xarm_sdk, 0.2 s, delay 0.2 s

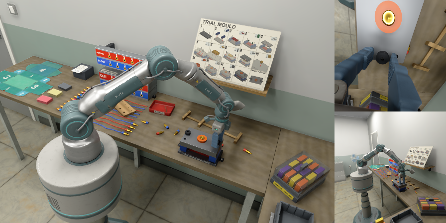R 587 -363 117, 8 1 -100, 99 15 8, 41. Camera -377 -811 1059, 62 51 -60, 65 -76 2
arm.set_servo_cartesian([587.0, -363.2, 116.7, 175.2, 0.2, 98.4])
arm.set_gripper_position(386)

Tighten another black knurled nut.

arm.set_servo_cartesian([577.0, -349.4, 116.8, 174.8, -0.3, 153.2])
